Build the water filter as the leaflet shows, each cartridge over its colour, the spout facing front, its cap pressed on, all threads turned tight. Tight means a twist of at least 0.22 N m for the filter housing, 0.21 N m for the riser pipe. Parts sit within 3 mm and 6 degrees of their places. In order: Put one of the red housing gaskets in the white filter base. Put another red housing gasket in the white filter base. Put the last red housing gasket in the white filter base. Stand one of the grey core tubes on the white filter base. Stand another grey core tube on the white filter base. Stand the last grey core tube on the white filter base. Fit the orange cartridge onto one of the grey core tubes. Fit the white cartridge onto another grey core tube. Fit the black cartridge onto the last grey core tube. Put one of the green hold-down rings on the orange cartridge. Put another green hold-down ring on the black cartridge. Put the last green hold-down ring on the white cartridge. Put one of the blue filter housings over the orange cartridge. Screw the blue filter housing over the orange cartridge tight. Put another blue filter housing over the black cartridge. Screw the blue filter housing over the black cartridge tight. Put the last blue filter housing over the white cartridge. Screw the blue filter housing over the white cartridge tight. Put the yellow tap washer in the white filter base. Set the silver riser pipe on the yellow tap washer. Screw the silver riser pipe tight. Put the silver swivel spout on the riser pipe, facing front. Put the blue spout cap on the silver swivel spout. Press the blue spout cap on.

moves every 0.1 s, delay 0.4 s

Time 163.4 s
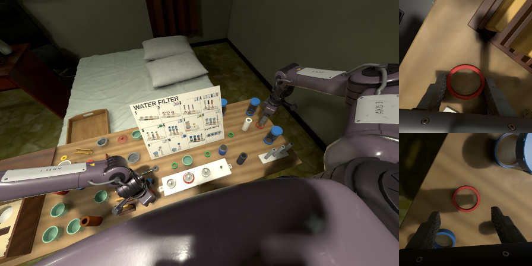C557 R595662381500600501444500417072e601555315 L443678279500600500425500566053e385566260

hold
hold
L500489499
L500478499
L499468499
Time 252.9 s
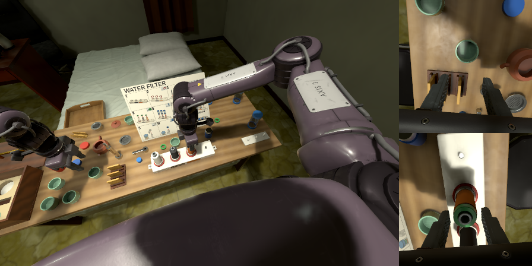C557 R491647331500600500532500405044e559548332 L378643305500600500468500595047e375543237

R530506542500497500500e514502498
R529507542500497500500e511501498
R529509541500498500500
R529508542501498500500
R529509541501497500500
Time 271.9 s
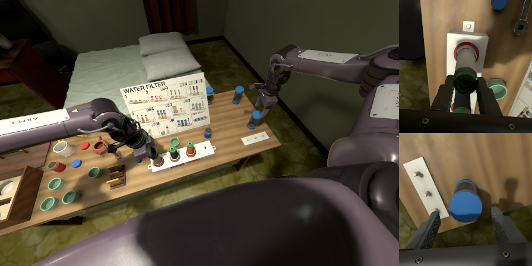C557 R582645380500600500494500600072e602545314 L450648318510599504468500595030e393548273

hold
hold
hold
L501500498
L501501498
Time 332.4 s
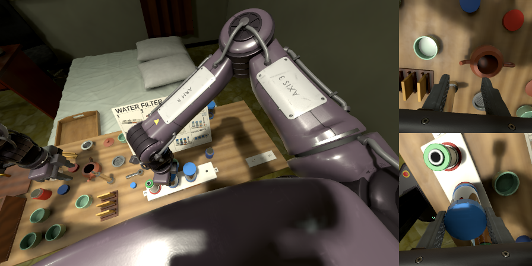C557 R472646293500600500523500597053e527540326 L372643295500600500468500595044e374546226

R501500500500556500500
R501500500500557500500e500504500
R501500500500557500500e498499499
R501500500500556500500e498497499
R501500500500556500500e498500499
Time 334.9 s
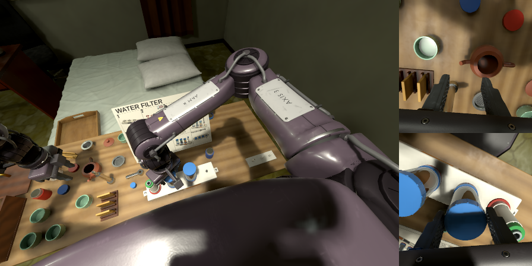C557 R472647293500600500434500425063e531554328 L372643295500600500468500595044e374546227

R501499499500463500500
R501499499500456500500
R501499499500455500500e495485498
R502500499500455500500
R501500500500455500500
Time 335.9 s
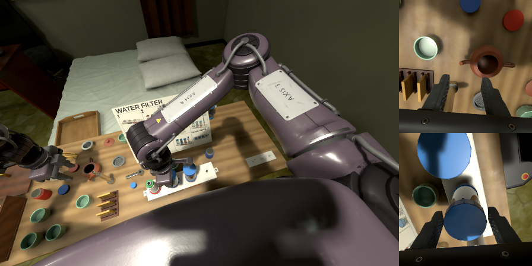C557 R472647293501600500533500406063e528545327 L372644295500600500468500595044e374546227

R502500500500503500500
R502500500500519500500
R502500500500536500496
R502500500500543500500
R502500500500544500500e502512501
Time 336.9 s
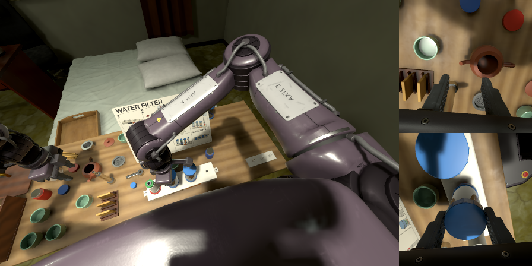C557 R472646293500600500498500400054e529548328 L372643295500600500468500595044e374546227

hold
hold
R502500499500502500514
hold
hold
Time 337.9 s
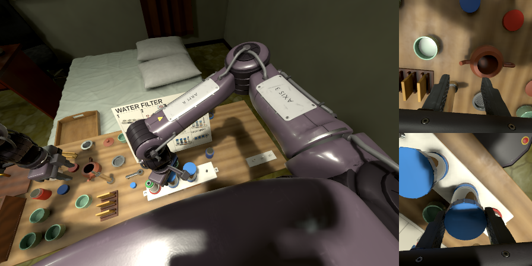C557 R472646293500600500462500407066e530551328 L372643295500600500468500595044e374546226

R506471508500498500500e510469501
R515477524500495500500e522467502
R523484536500493500506e531473503
R528489541500492500500e538482504
R530492541500492500500e541489504
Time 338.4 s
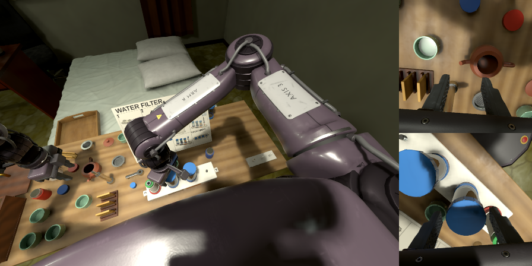C557 R472640293500600500461500408066e532542328 L372643295500600500468500595044e374546227

R530492541500493500500e538491501
R531492540500493500500e537492499
R532492539500493500500e534493497
R532493539500493500500e531495496
R532493540501493500500e528494494
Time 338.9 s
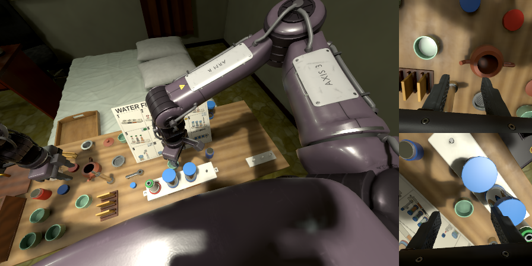C557 R485633314500600500474500403072e552532329 L372643295500600500468500595044e373546226

R533493540501493500500
R532492540500493500500
R532492540500492500500
R531493541501492500500
R530496541501493499500e506496497
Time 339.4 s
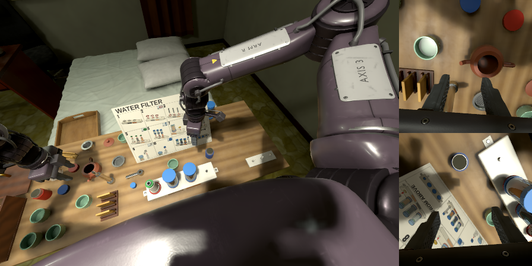C557 R502629336500600500487500401072e570528327 L371643295500600500468500595044e373546226

R529500542500492499500
R526506542500492500500e497511505
R523514542501492500500e495519508
R520519543501491500500e488522510
R516520544501490500500e479524512
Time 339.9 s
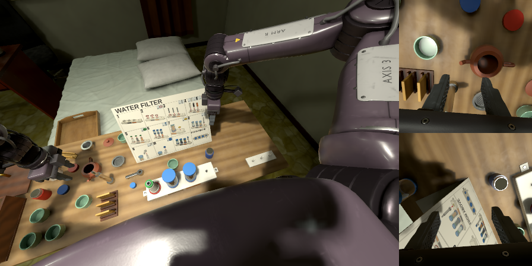C557 R518626359500600499501499400072e577527324 L371643295500600500468500595044e373546226

R508520544501490500500e469526513
R500520544500490500500e455527513
R493518539500490500500e446529511
R488514530501491500500e446530505
R489509517501494500500e457526501
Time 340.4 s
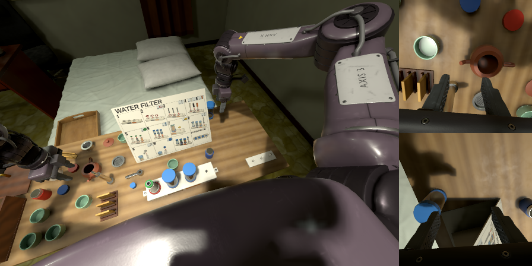C557 R528635384500600499518499402072e569539329 L371643295500600500468500595044e373546226

R493503506
hold
hold
hold
hold
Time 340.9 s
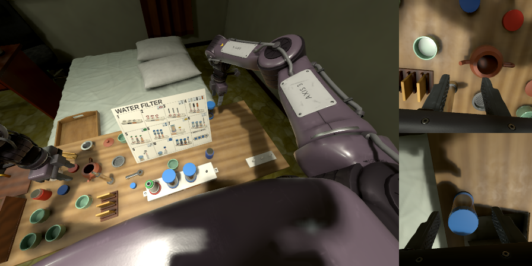C557 R525643400500600499533499405072e549551331 L371644295500600500468500595044e374546225

hold
R502500496
R502499495
R502499496
hold
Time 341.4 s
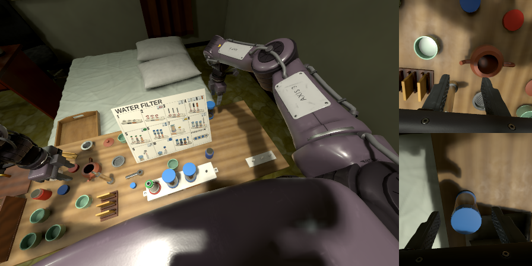C557 R524643400500600499533499405072e548551332 L371643295500600500468500595044e373546226

hold
R498513498
R494525498
R489526495
R487520494
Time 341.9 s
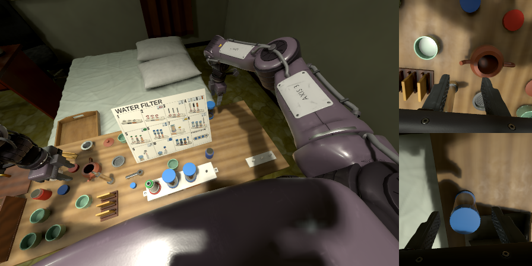C557 R524643400500600500532499405072e549551332 L371643295500600500468500595044e373546226

R489513494
R494506494
R499501495
hold
hold
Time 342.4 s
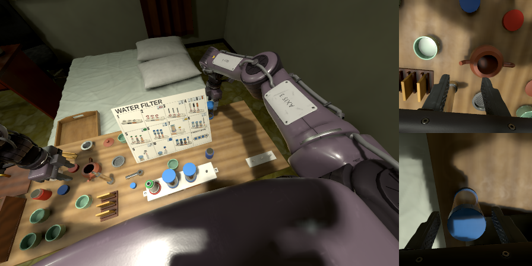C557 R519654399500600499533499405072e541560330 L371644295500600500468500595044e373546226

R502499497501500500477
hold
hold
hold
hold
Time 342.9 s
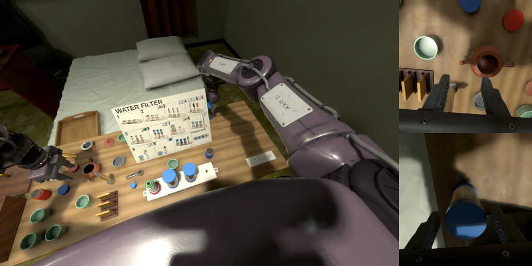C557 R517655398500600500532500405072e542560331 L371643295500600500468500595044e373546226

hold
hold
R502500497500500500496
hold
hold
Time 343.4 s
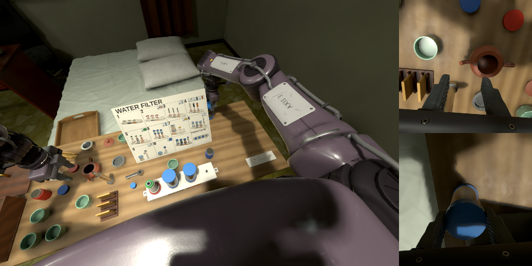C557 R517655398500600500532500405053e543559331 L371644295500600500468500595044e373546226

hold
hold
hold
hold
R509491498
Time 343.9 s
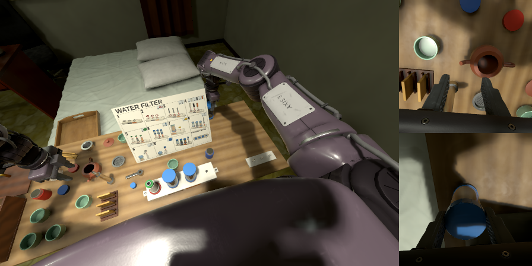C557 R517655398500600500532500405053e542559331 L371644295500600500468500595044e373546226

R516480499
R522466498500498501500
R525461491500492501500
R528467477499479500500e548474498
R528477464499466500500e555481492
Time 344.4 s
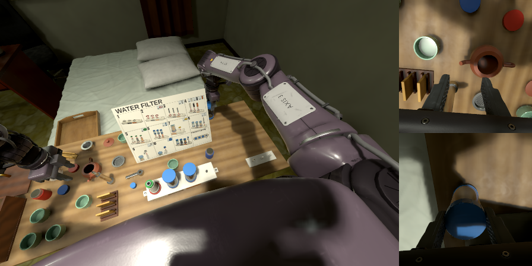C557 R520653399501600500533500405052e547556331 L371644295500600500468500595044e374546226

R523483458500456500500
R516486454500451500500
R507488453499450500500
R499489453499449500500
R490490454499449500500
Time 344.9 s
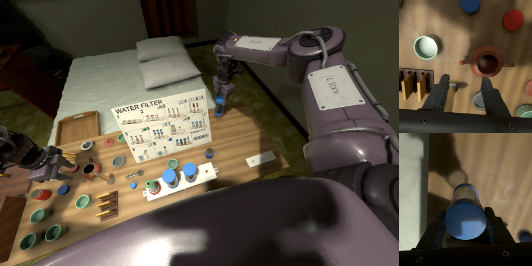C557 R533637388500600500566500425052e575541328 L371643295500600500468500595044e373546226

R483489456500450500500e504485494
R476488457500450500500
R471488457499450500500
R467488459499452500500
R465487462500454500500
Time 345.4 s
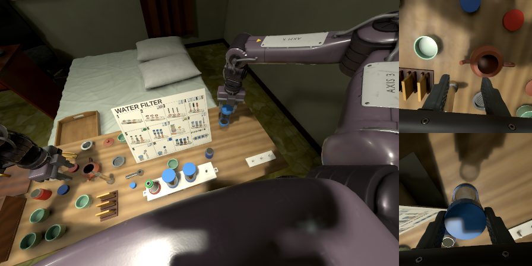C557 R532630364500600500599500512052e588533321 L371643295500600500468500595044e373546226

R463487464500456500500e471483506
R462488465500458500500e466484506
R460487466500459500500e464485505
R460488466499459500500e462486503
R460487467499460500500e460486501
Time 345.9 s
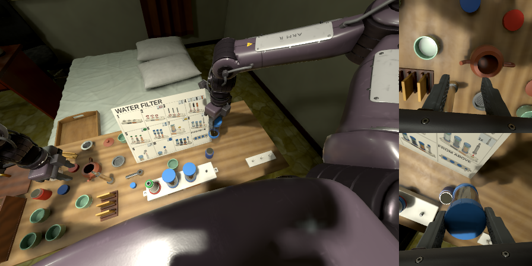C557 R515624342500600500551500586052e580525323 L371643295500600500468500595044e373546226

R460487468500461501500e459486498
R460487468500460501500
R460488468499460500500
R460490467500459500500
R460492466500458501500
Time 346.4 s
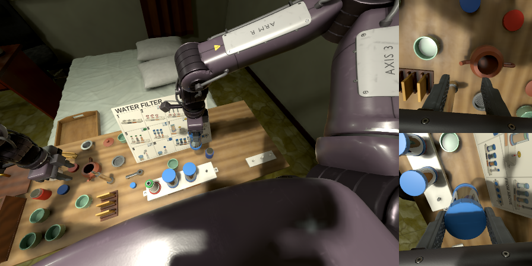C557 R493617323501600500475500597052e559516323 L371643295500600500468500595044e373546226

R461495465499457501500
R462498465500456500500
R464504463500455501500
R467509463500455501500e458497475
R476514469500463500500
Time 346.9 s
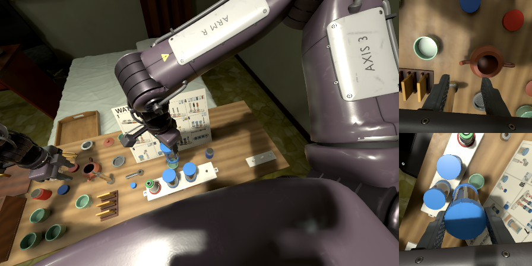C557 R470612305500600500413500550052e536511317 L371643295500600500468500595044e374546227

R485518478500474500500
R494513489499486501500
hold
R502499500
hold
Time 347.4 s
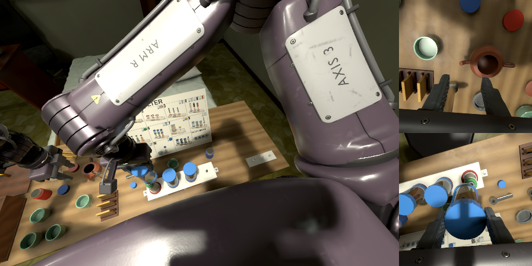C557 R453617287501600500403501475052e516510306 L372643295500600500468500595044e374546227

hold
hold
R501499500
hold
hold
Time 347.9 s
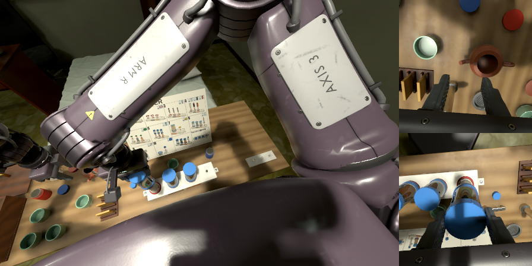C557 R452620286500600499405500468052e515511306 L372643295500600500468500595044e374546227

hold
hold
R501503499
R501510500
R501525500
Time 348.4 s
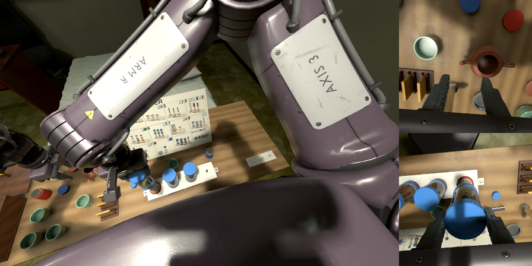C557 R452619286500600499405500468052e515511306 L372643295500600500468500595044e374546227

R501538500
R501543499e484534509
R501541499e488540513
R502528499e494530510
R503513500e497517505
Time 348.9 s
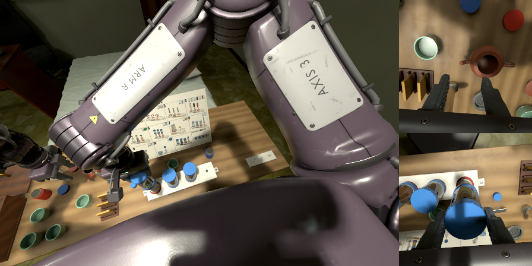C557 R452628286500600499405500468052e510517307 L372643295500600500468500595044e374546227

R502505499e498509502
R501504499501504500500e498507501
R501502499501523500500
R501501499500544500500
R501501499500554500500
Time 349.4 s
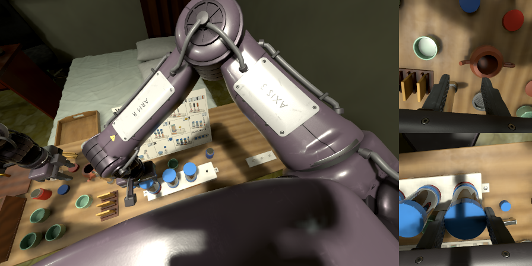C557 R452643286500600499405500468052e508530311 L372643295500600500468500595044e374546227

R500501499500556500500
R500501499500556500500
R500501499500556501500
R500501499499556501500e503517505
R500501499499556501500
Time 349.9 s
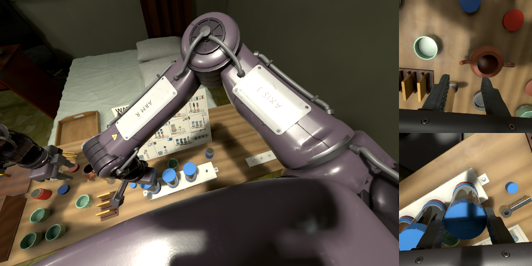C557 R452644286500600500405500532052e509538315 L372643295500600500468500595044e374546227

R500501499500556501500
R500501500500556501500e503513503
R500501500500556500500e499504499
R500501500500556500500e499503499
R500501500500556501500e500500500
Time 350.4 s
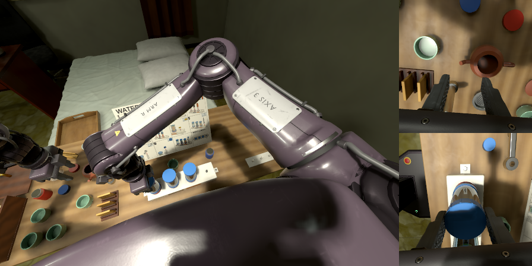C557 R452645286500600500481500598052e511548319 L372644295500600500468500595044e373546227

R500501500500556501500e500500500
R500501500500556500500e497498497
R500501500500556500500
R501501500500556500500e499501499
R501501500500556500500e498499498
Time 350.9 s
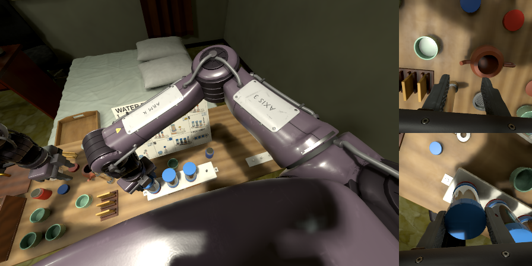C557 R452645286500600500576500566052e512549319 L372644295500600500468500595044e374546227

R501501500501555500500e499499500
R501501500500556500500e499502499
R501501500500556500500e498502498
R501501500500556500500e499500500
R501501500500556500500e499502499
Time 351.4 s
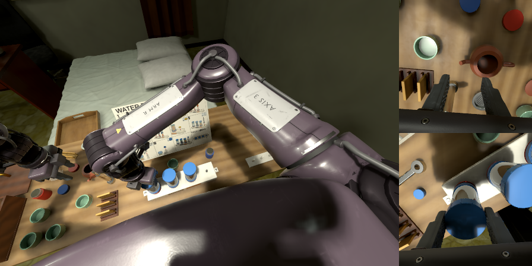C557 R452644286500600500594500467052e512548319 L372643295500600500468500595044e374546227

R501501500500555500500e498501498
R501501500500555500500e499503499
R501501499500555500500
R501501499500555500500e500515502
R501501499500552500500
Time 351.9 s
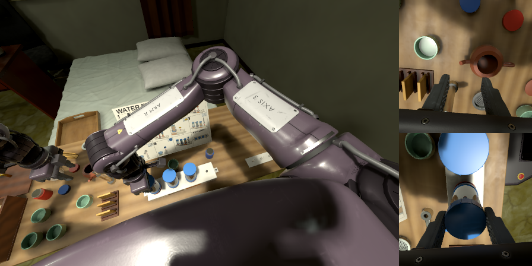C557 R451644286500600500518500402052e512548319 L372644295500600500468500595044e373546227

R501501499500532500500
R501501499500511500500
hold
hold
R501501499500500500510
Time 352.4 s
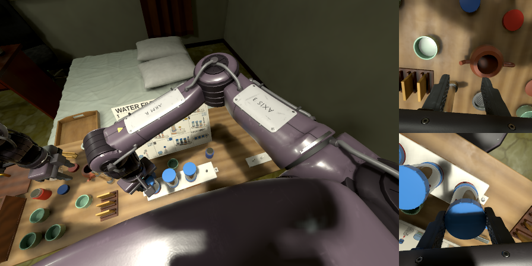C557 R452644286500600500428500430052e513554320 L372643295500600500468500595044e374546227

hold
hold
hold
hold
hold
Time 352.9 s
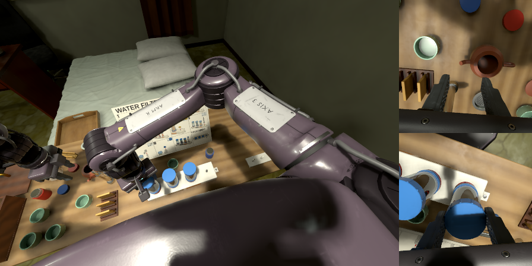C557 R452644286500600500425500434052e513554320 L372643295500600500468500595044e374546227

hold
hold
R502499499500495500500
R502499499500475500500
R501499500500454500500e496484499
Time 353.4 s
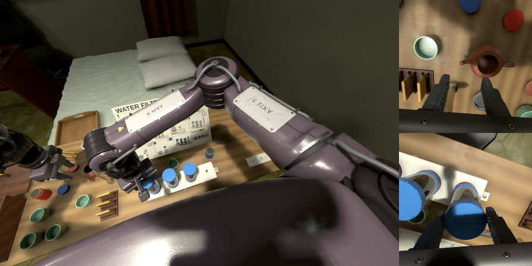C557 R452645286500600500425500434062e513554320 L372643295500600500468500595044e374546227

R501499500500445500500
R501499499500443500500
R501499499500442500500
R502499499500442500500e495479494
R502499499500442500500
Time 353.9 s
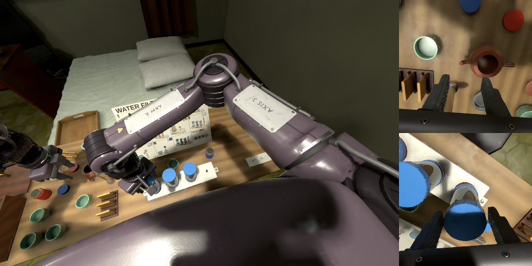C557 R452645286500600500464500407062e512549319 L372643295500600500468500595044e374546227

R501499500500443500500
R501499500500443501500
R501499499500442501500
R502500499500442500500e496492495
R501500499500443500500e498500499
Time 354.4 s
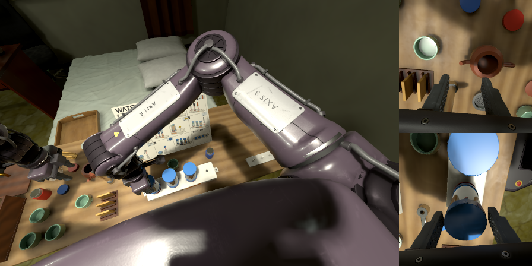C557 R452644286500600500566500425062e509539316 L372643295500600500468500595044e374546227

R501499500500443500500e499505501
R501499500500443500500e499502500
R502500500500443500500e499499499
R502500499500442501500e500501500
R501499499500442501500e500501500
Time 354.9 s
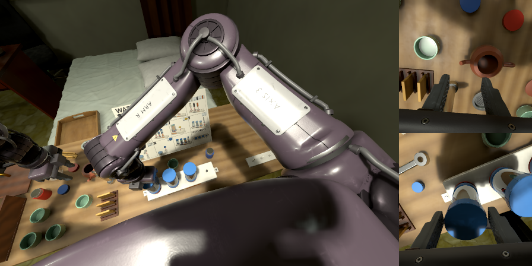C557 R452645286500600500597500525062e508536314 L372643295500600500468500595044e374546227

R501499499500443500500e499499499
R501499500500443500500e498502499
R501499500500442500500e500503501
R501499499500442500500e499500499
R502500499500443500500e499500499
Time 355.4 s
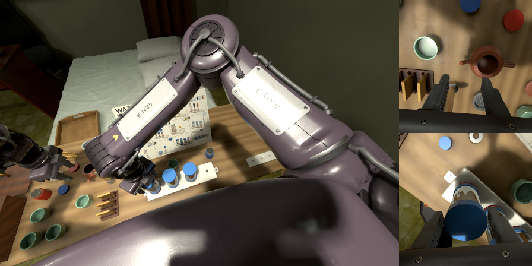C557 R452645286500600500523500597062e508535314 L372643295500600500468500595044e374546227

R502499499500443500500e500502501
R501499500500442501500e499502500
R501500500500442501500e499500499
R502500499500443500500
R501499499500443500500
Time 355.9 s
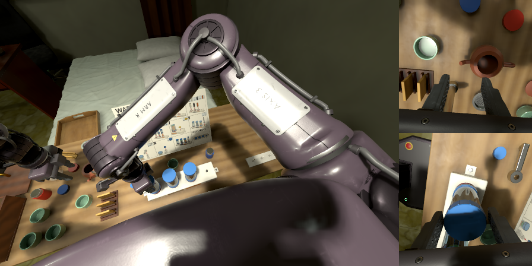C557 R452645286500600500424500565062e508536314 L372643295500600500468500595044e374546227

R501499499500446500487e494488491
R501499499500466500500
hold
hold
hold
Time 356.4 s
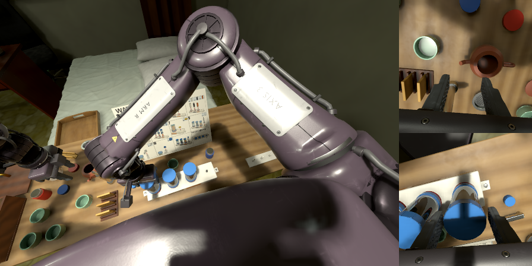C557 R452645286500600500407500463062e507531311 L372643295500600500468500595044e374546227

hold
R501500499500504501500
R501500499500524501496
R501500499500545500500
R501500499500555500500
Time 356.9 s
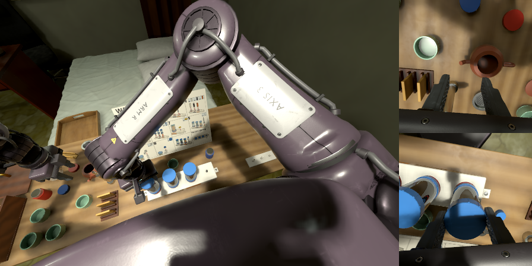C557 R452645286500600500416500446053e506530311 L372644295500600500468500595044e374546227

R501500498500557500500
R500500498500557501500
R500500498500556501500
R500500499500557501500
R500500499500557501500
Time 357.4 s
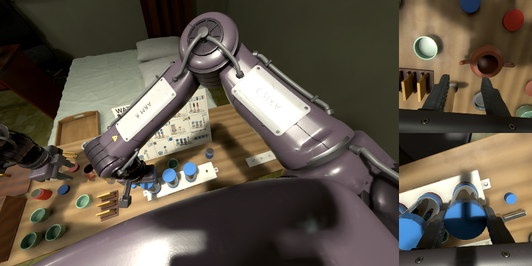C557 R452645286500600500400500510053e509538315 L372644295500600500468500595044e374546227

R500500499500557501500
R500500499500557501500e502508502
R500500499500557501500e501501501
R499500499500557501500e500501500
R499500499500557501500e499500499
